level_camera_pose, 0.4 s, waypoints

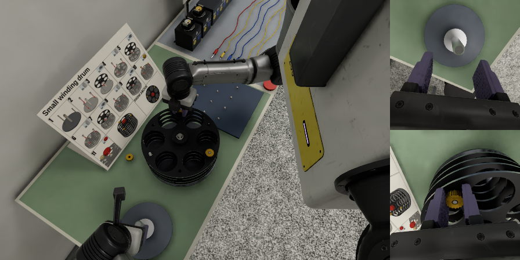R -53 730 460, 0 100 0, 93 0 -36, 23. L -172 716 81, 6 95 30, 98 0 -18, 62. Base. Camera 880, -1 89 46, 100 1 0
R487683365500600500593500464023 L457679270506595530598500482062 B500500500

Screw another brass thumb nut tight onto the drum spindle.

R487681365500600500593500464035 L455680279505593536599500486042
